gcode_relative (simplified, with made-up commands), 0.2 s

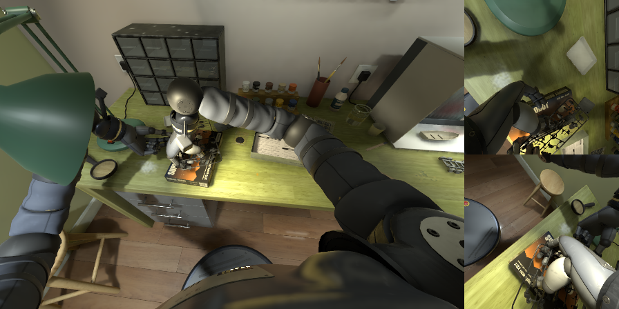R 426 18 72, -2 -38 -93, 12 92 -38, 31, tips 15 18 124, 23 68 125, 6 59 121, -10 43 56, -22 42 51. L 545 91 88, 8 -94 -32, -23 -33 92, 24, tips 15 -28 124, 23 -66 125, 6 -66 125, -10 -40 66, -21 -39 60. Camera 123 -20 469, 60 -17 -78, -27 -96 0

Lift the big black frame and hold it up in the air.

T1 G91 G1 X8.3 Y-7.7 Z-2.8 A-4.4 B0.0 C-1.1 S15.6
T2 G91 G1 X3.5 Y-2.3 Z1.2 A0.9 B0.1 C0.5 S23.7
